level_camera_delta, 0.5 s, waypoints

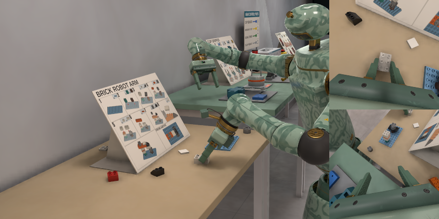R 179 288 1635, 19 82 -54, -94 0 -34, 77. L 108 448 1175, -54 82 17, 29 -1 96, 31. Base. Camera 1230, -1 23 97, 100 5 0

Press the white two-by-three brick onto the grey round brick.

R500500500 L512440523500527500497 B500500500
